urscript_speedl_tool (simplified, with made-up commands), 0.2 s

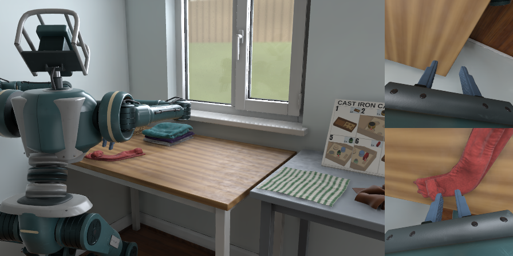R -397 463 1541, -27 96 11, 89 30 -35, 26. L -651 407 1654, -24 96 12, -44 1 -90, 47. Base. Camera 1291, 0 24 97, 100 1 0

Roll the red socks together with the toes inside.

right: speedl(in_tool([0.003, -0.054, -0.019, -0.47, -0.01, 0.00]), a=5)
right: rq_move(186)
left: speedl(in_tool([0.000, 0.000, 0.000, 0.00, 0.00, 0.00]), a=5)
left: rq_move(146)
set_base([0.000, 0.000, 0.00])
